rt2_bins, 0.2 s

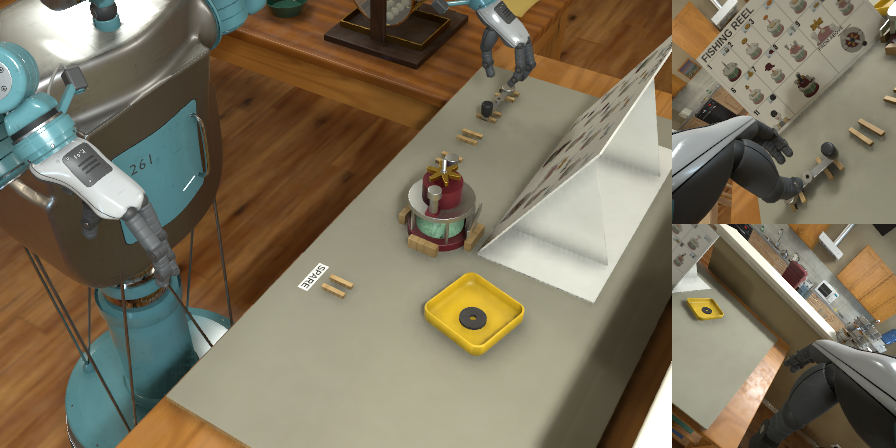R 433 -305 316, 0 0 -100, 100 0 0, 96, tips 15 -12 123, 21 106 124, 4 106 125. L 499 557 84, 0 0 -100, -100 1 0, 31, tips 15 -24 124, 24 -70 125, 6 -70 125. Base. Camera 993 -702 944, -42 60 -68, 83 55 -3

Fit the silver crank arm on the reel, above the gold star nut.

0 128 128 128 128 128 128 0 128 128 128 128 128 128 128 128 128 128 128 121 128 129 131 174 128 128 128 128 128 128 128 128 128 128 128 128
